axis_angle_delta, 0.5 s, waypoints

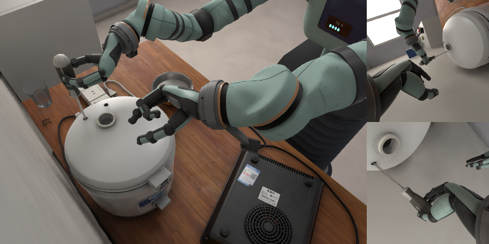R 742 -265 392, 89 -45 -9, 45 89 -2, 23, tips 12 20 104, 20 56 106, 5 56 105. L 723 -46 427, 85 -25 -47, 28 96 0, 15, tips 13 -20 104, 13 -59 105, 5 -37 62. Camera 834 185 778, -39 -45 -80, -76 65 1

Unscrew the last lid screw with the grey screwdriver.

right position: 0.0 -0.4 -0.3; rotation: -0.01 0.02 1.00 21.6; gripper: 0.8; thumb: 0.4 1.8 -0.5; index: -0.1 -1.0 -0.3; middle: 0.0 -0.8 -0.3
left position: 0.1 0.0 0.0; rotation: 0.64 0.75 0.18 0.1; gripper: 1.5; thumb: 0.0 0.0 0.0; index: 0.0 0.0 0.0; middle: 0.0 0.0 0.0
